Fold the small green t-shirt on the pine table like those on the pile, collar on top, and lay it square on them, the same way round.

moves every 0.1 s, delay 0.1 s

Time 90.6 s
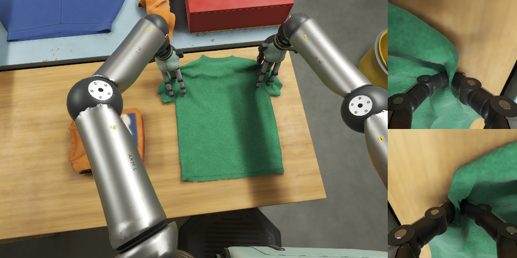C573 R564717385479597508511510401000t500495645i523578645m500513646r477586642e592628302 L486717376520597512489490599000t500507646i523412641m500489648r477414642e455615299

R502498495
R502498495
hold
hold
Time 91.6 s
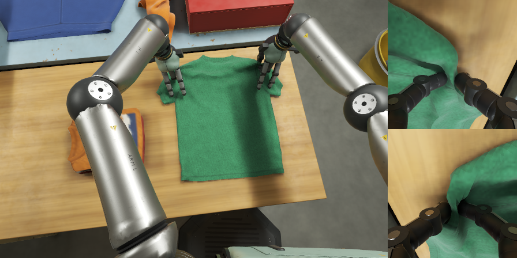C573 R564717385479597508511510401019t500483645i523593636m500519645r477594637e593627302 L486717376520597512489490599021t500519645i523409638m500480646r477406637e455615299

Rt500491500m500506501r500509492 Lt500507500r500490492
Ri500502498 Li500496497
Rr500504496 Li500496497r500497497
Li500496497
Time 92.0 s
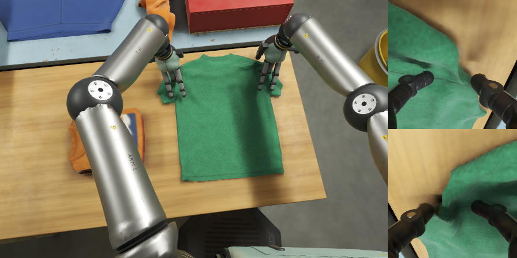C573 R564717385479597508511510401040t500470645i523602630m500528647r477599632e593627302 L486717376520597512489490599040t500530645i523402634m500472646r477397629e455615299

Ri500502498 Li500496496
Ri500503497
hold
hold
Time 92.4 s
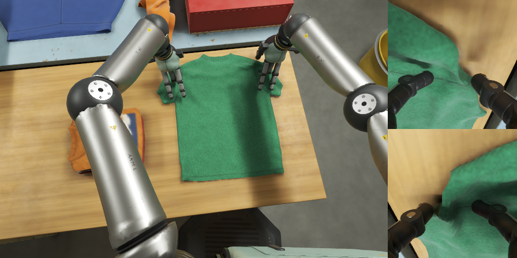C573 R564717385479597508511510401040t500470645i523600631m500529647r477599632e593627302 L486717376520597512489490599040t500530645i523399630m500472646r477398629e455615299

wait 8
L501498498
hold
hold
hold
R503488499502500501500 L500488500502500500500
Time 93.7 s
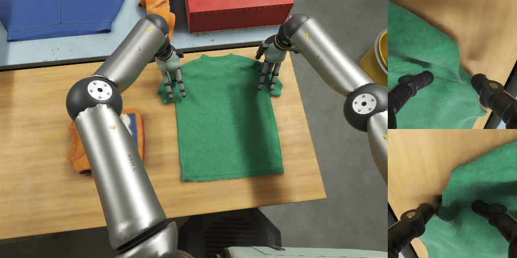C573 R564717385479597508511510401040t500470645i523600631m500529647r477599632e593627302 L486717376520597512489490599040t500530645i523398629m500472646r477398629e455615299

R503477500503500502500 L499477501504500499500
R505470499504500503500 L498470500505500498500
R505469497504500503500 L497469498505500498500
R508468496503500502500 L494469496
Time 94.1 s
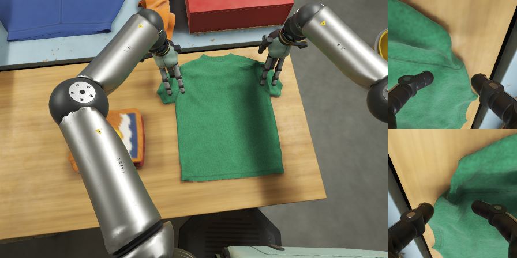C573 R565705386475596513511517402040t500470645i523600631m500529647r477599632e606616305 L485706377522596519489483598040t500530645i523398629m500472646r477398629e447609295

R511470493 L491470493
R517471491 L487471489
R522473488 L484473485
R525475485 L481475481
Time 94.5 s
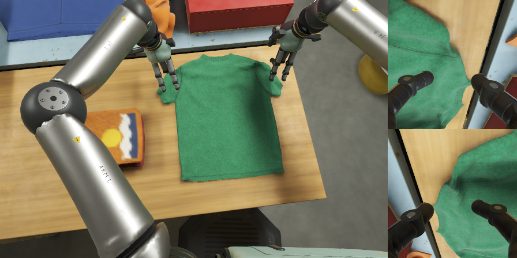C573 R572693383475596514511518402040t500470645i523600631m500529647r477599632e620606304 L479693373522596520489483598040t500530645i523398629m500472646r477398629e440603289

R527478484 L480478478
R527482484 L479482477e482489481
R524487485 L482486480
R515492490 L489492488
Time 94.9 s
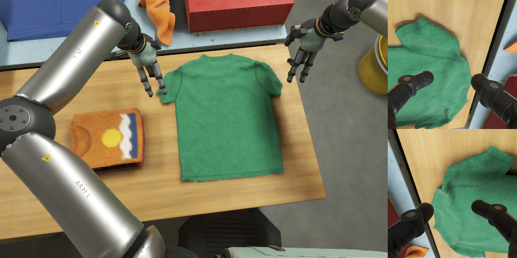C573 R582685376475596514511518402040t500470645i523600631m500529647r477599632e634600300 L470685364522596520489482598040t500530645i523398629m500472646r477398629e431598280

hold
hold
hold
hold
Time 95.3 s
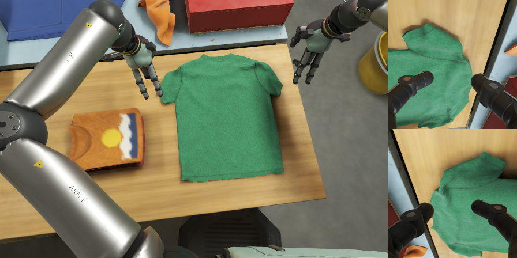C573 R584685376475596514511517402040t500470645i523600631m500529647r477599632e635599299 L469685363522596519489483598040t500530645i523398629m500472646r477398629e430598279

hold
L501497498
R500499500
hold
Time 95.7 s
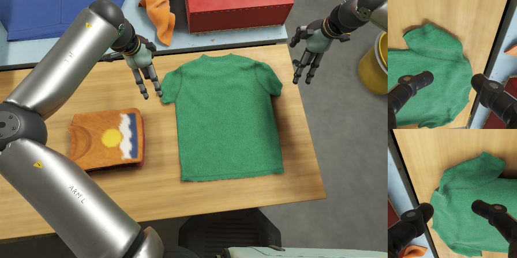C573 R583685376475596514511517402040t500470645i523600631m500529647r477599632e635599299 L469685363522596519489483598040t500530645i523398629m500472646r477398629e430598279

hold
R501499498 L501499498
hold
R502499494500498500500t500503500i500502498m500496500r500504497 L506498499500498500500t500501500m500499500
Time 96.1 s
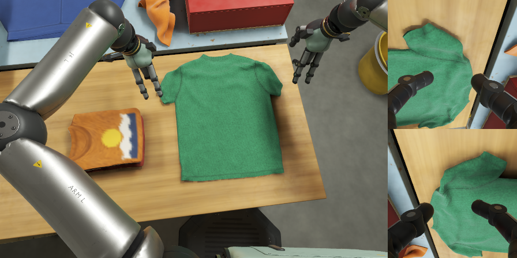C573 R583685376475596514511517402040t500470645i523600631m500529647r477599632e635599299 L469685363522596519489483598040t500530645i523398629m500472646r477398629e430598279

R504499486500494499500m500494499r500503497 L514499501500494500500
R506499480500490498500t500501500m500499500r500503497 L520499502500490499500
R506499477500489497500t500502500m500497500 L524499503500489499500
R505500475500488497500t500501500i500504496m500501500 L527499503499488500500
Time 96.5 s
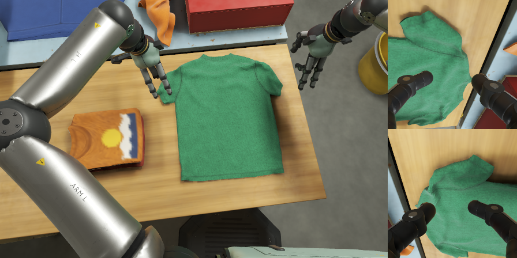C573 R585685370476596511522517404035t500472645i523599632m500525646r477602630e639598298 L475685364521595521478483596042t500530645i523398629m500471646r477398629e431598280

R504500474500487497500 L528499503499487500500
R504500472500487496500i500503497m500501500 L530500504499486499500
R503501470500486496500 L532501504499485499500
R502500469500485496500 L534501504500484499500
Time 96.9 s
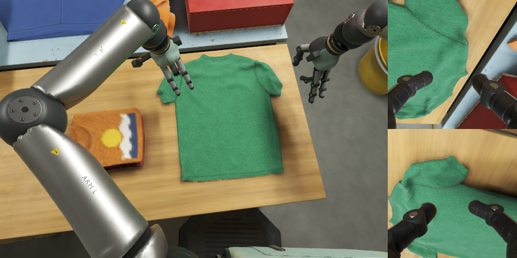C573 R586685357480598507544515411034t500473645i523599632m500525646r477602629e645594294 L489685366516596524456486589042t500530645i523398629m500471646r477398629e439599288

R502501469499484496500i500503498 L535500504500484500500
R501501468499484496500 L536501504499484500500e530498520
R500501467500484495500i500504497 L537501505499483499500
R500502467500484495500i500502498 L538501505499483499500
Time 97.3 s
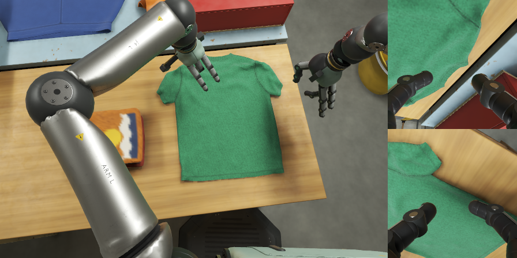C573 R587686343486599502565511425034t500473645i523602630m500525646r477602629e648590292 L505686369511596526435487575042t500530645i523398629m500471646r477398629e450599295

R500502467499483495500 L539502505499483499500
R499503467499483496500i500501499 L540502505500483499500
R498503467500483497500e500493497 L540503505501483498500
R497505466501483498500e500493497 L540505505501483497500
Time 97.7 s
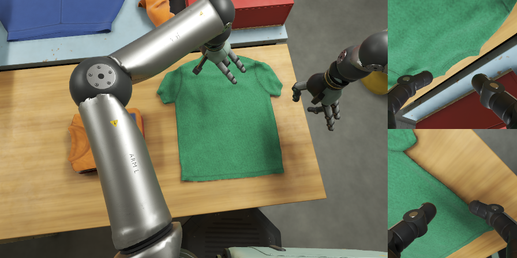C573 R586688329492600499583506444034t500473645i523601631m500525646r477602629e649587290 L522688371506596527417489555042t500530645i523398629m500471646r477398629e466601302

R495507467501483498500e499498500 L539506505502483497500
R492510468501483498500e496502503 L540508505502483497500
R491512469500483498500e493503505 L539510505502484497500
R490514470500484499500e491504506 L538511505502484497500
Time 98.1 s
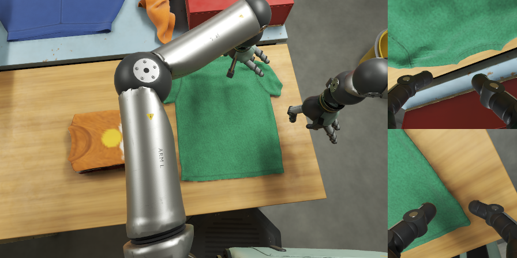C573 R584692315495600499595504468034t500473645i523601630m500525646r477602629e648587290 L540692374503595530406492532042t500530645i523398629m500471646r477398629e483606307

R488515471501485499500 L537511505502485497500
R487515471501485498500 L537512504502486497500
R487515472501486498500 L535512504502486497500
R488515475501487499500 L532511503502487498500
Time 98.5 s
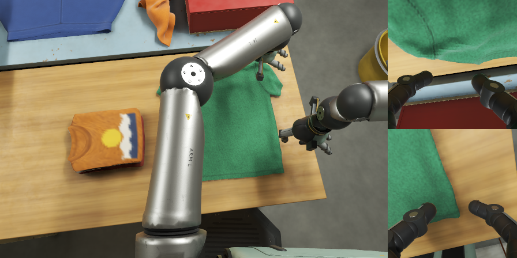C573 R578699303498600500599502490034t500473645i523601630m500525646r477602629e642589294 L556697377499595532401496510042t500530645i523398629m500471646r477398629e502612307

R488515476500487499500 L531512503502488498500
R488514478500488499500 L529511503502489498500
R489513480501490499500 L526510503502490498500
R492509486501493499500 L518506502502492498500
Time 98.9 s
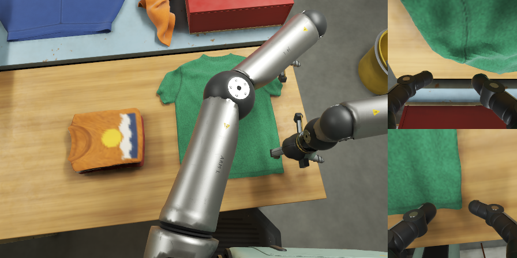C573 R573706294500600500600500508034t500473645i523601630m500525646r477602629e634593298 L569703379496594533400499492042t500530645i523398629m500471646r477398629e523618302

R496504493500496500500 L507502499
hold
R498499499 L498499499
hold
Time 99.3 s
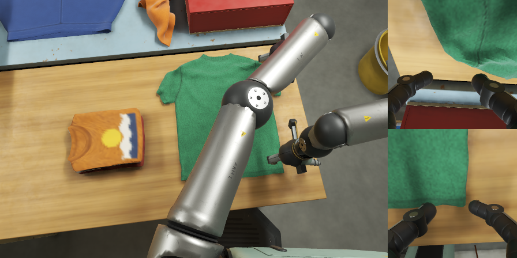C573 R572707292500600500599500512034t500473645i523601630m500525646r477602629e633594299 L571703379496594534401500489042t500530645i523398629m500471646r477398629e526620301

hold
R500499499
hold
hold
R498500500 L496499498
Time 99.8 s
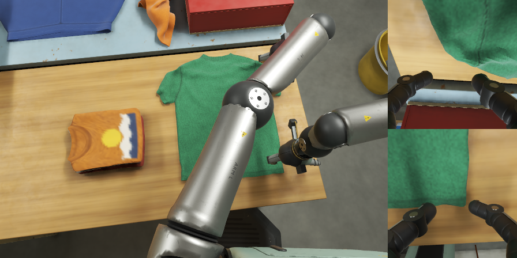C573 R572707292500600500599500512034t500473645i523601630m500525646r477602629e633594299 L572704379496594534401500489042t500530645i523398629m500471646r477398629e527620301

L495500497
hold
hold
hold
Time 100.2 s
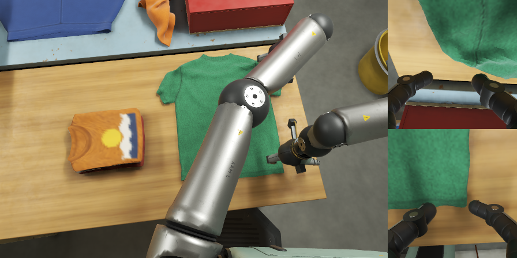C573 R572707292500600500599500512034t500473645i523601630m500525646r477602629e633594299 L571704379496594534401500489042t500530645i523398629m500471646r477398629e525620301

R500502499 L500502497
R501505498 L501506496
R501507497 L502509495
R501507497 L502510494
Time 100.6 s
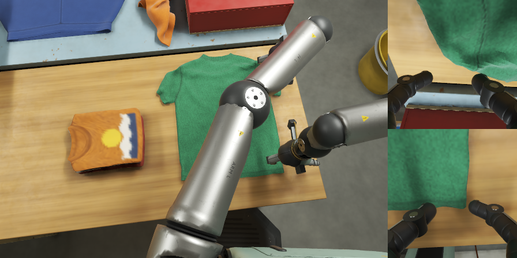C573 R573709292500600500599500512034t500473645i523601630m500525646r477602629e633595299 L571706378496594534401500489042t500530645i523398629m500471646r477398629e526621301

R501508498 L502510495
R501509498 L501511496
R501509498 L500512496
R500509499 L499512497
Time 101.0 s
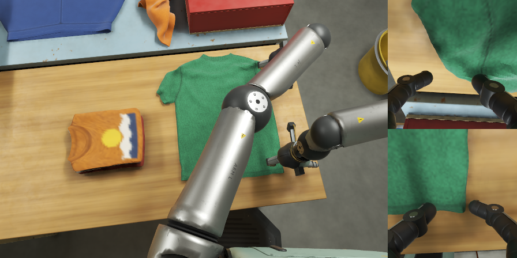C573 R573713291500600500599500512034t500473645i523601630m500525646r477602629e633599300 L573712377496594534401500489042t500530645i523398629m500471646r477398629e527625300

R499510499e496506502 L499512497
R499509499 L499511498
R499509499 L499511498
R500509499 L498511497
